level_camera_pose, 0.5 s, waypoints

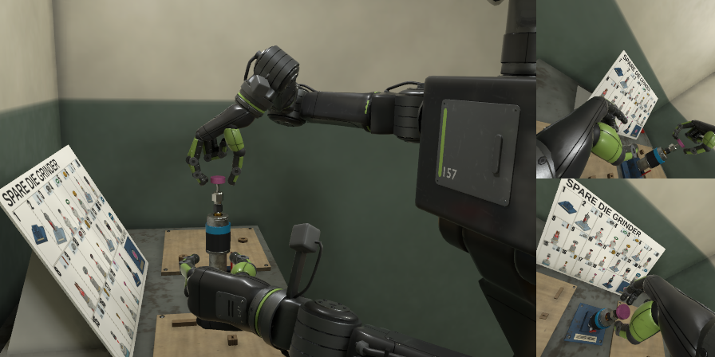R -89 190 904, 1 100 0, -100 1 8, 37, tips 15 21 124, 24 73 125, 6 73 125, -10 41 62, -21 40 56. L -68 253 656, -15 0 99, 99 0 15, 25, tips 15 -19 124, 15 -74 125, 7 -43 74, -10 -40 66, -21 -39 59. Base. Camera 415, 0 20 98, 100 -2 0
R478547476501600500400501508037t500500500i500500500m500500500r500500500l500500500 L483563414485500599599500515025t500500500i500500500m500500500r500500500l500500500 B500500500

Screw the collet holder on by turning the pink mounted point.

R478547476501600500427501432038r500500503l500500503 L483563414485500599599500515024t500501500i500499500
